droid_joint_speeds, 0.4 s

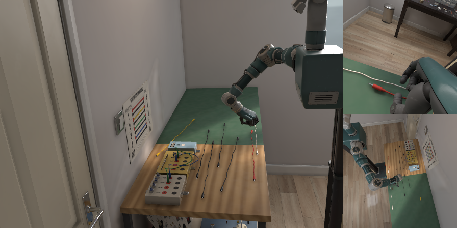R joints 77 70 -122 89 89 -86 -145, 298 -473 69, -3 -32 -95, -99 12 -1, 10, tips 18 29 107, 18 64 107, 6 43 74, -10 40 66, -21 39 60. Torso joints 875. Base. Camera 318 1413 851, 21 -91 -34, -98 -20 -8

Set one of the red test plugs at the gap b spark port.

[-0.03, 0.02, 0.01, 0.00, -0.06, 0.01, -0.02, 0.90, 0.000, 0.000, 0.000, 0.000, 0.000, 0.000, 0.000, 0.000, 0.000, 0.000, 0.000, 0.000, 0.000, 0.000, 0.000, -0.003, 0.000, 0.000, 0.000]
